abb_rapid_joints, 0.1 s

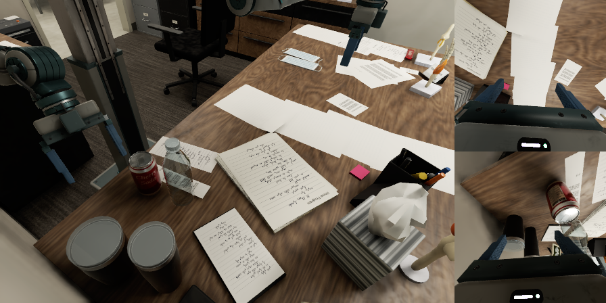R joints -30 29 131 6 -68 37, 364 -364 173, 54 -14 -83, 26 97 0, 102. L joints 46 0 66 0 -112 0, 724 240 281, 0 0 -100, 0 100 0, 110. Torso joints 903. Camera 772 -517 566, -35 61 -72, 85 52 2
T_ROB_R: MoveAbsJ [-30.3,29.4,131.0,5.7,-68.5,36.6], vmax, fine, tool0;
T_ROB_R: g_MoveTo 102.0;
T_ROB_L: MoveAbsJ [46.4,0.0,65.6,0.0,-112.0,0.0], vmax, fine, tool0;
T_ROB_L: g_MoveTo 110.0;
Set_torso [902.9];

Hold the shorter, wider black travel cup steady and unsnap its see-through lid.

T_ROB_R: MoveAbsJ [-33.3,28.2,126.3,-8.3,-53.4,46.6], vmax, fine, tool0;
